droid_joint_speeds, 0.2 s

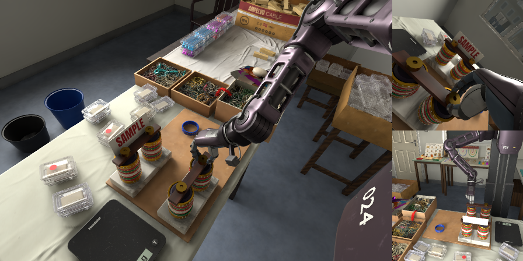R joints 58 66 -122 119 -10 -52 110, 341 -251 176, -1 0 -100, 100 -3 -1, 20, tips 13 22 104, 20 55 106, 5 55 105, -8 36 47, -18 35 43. Torso joints 880. Base. Camera 222 107 693, 26 -63 -73, -89 -46 8

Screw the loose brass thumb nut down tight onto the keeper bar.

[-0.04, 0.00, 0.03, 0.02, 0.01, -0.07, 0.09, 0.93, 0.000, 0.000, 0.000, 0.000, 0.000, 0.000, 0.000, 0.000, 0.000, 0.000, 0.000, 0.000, 0.000, 0.000, 0.000, 0.000, 0.000, 0.000, 0.00]
